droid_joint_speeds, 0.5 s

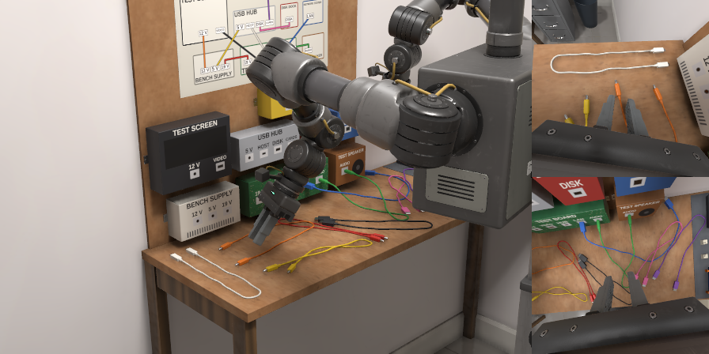R joints 124 36 -119 136 -68 -1 11, 446 -252 216, 26 -3 -97, -9 -100 0, 26. L joints 101 -9 -135 96 -77 -5 73, 525 159 58, 29 50 -82, 86 -50 0, 21. Torso joints 725. Base. Camera -486 1358 780, 59 -73 -35, -78 -63 -2

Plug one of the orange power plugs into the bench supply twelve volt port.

[-0.01, 0.00, 0.00, 0.00, 0.00, -0.01, 0.01, 0.77, -0.09, -0.23, -0.15, -0.90, 0.08, 0.35, -0.54, 0.70, 0.003, 0.000, 0.000, 0.000]
